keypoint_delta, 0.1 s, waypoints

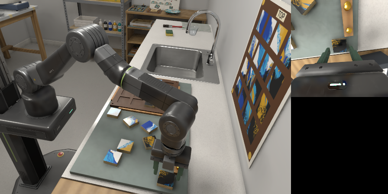R 97 578 398, 0 100 1, 96 0 -26, 63. Base. Camera 642, 3 58 82, 100 -5 0

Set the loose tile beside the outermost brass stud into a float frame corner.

R500500501 B500500500
